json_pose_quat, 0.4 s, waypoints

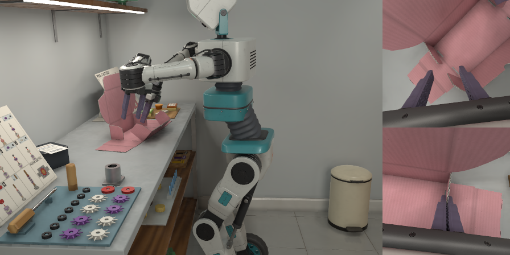R 518 -115 40, 39 0 -92, -1 -100 0, 2. L 461 134 122, 30 -4 -95, -57 -81 -15, 62. Base. Camera -322 1683 512, 30 -92 -25, -95 -30 -3
{"right": {"position": [0.518, -0.115, 0.040], "rotation": [0.000, -0.980, 0.004, -0.201], "gripper": 0.002}, "left": {"position": [0.461, 0.134, 0.122], "rotation": [0.028, -0.939, 0.307, -0.153], "gripper": 0.062}, "base": [0.000, 0.000, 0.000]}

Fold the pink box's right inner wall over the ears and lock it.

{"right": {"position": [0.516, -0.115, 0.035], "rotation": [0.000, -0.981, 0.004, -0.193], "gripper": 0.000}, "left": {"position": [0.446, 0.135, 0.112], "rotation": [0.016, -0.840, 0.539, -0.063], "gripper": 0.083}}
